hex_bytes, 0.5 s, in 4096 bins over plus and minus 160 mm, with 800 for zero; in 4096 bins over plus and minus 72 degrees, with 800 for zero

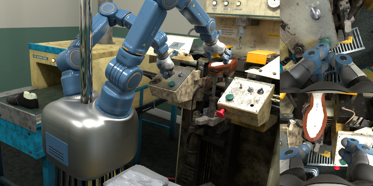R 392 218 1397, 48 71 52, 75 -2 -67, 63, tips 0 -43 116, 15 42 117, -15 41 117. L 167 332 1484, 34 86 38, 57 13 -81, 0, tips 0 3 113, 19 -2 117, -19 -2 117. Camera 1374, 1 29 96, 100 -4 0

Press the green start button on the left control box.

585A7177580A775808BA48008947F680078680180078680280A7F690B7F1809805FFF8008008008008008007FD80D7F9
